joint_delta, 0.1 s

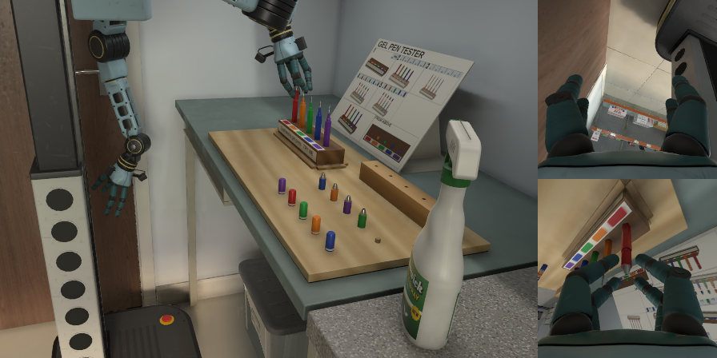R joints 68 12 -87 87 46 -98 26, 499 -36 1062, 32 -28 -90, 66 75 1, 20, tips 19 -18 131, 19 18 131, -19 18 131, -19 -18 131. L joints -13 22 -51 44 -147 49 -46, -20 284 642, -51 8 -86, 27 -93 -25, 112, tips 19 66 131, 19 -66 131, -19 -66 131, -19 66 131. Torso joints 898. Base. Camera 15 -1149 1323, 32 86 -40, 94 -32 5

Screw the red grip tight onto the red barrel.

R530604457620505660207501i500501500m500500500r500501500 L500500500501500500501500r500500500 B500500500
